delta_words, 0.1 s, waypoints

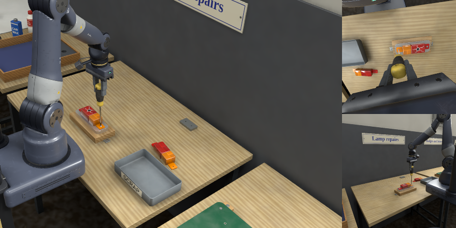R -217 907 1426, 1 100 0, -77 0 64, 31. Base. Camera 1136, 4 57 82, 100 -8 0

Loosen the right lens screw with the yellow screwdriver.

R right 2 up 3 near 1 cw 46 tipleft 1 close 10 B500500500
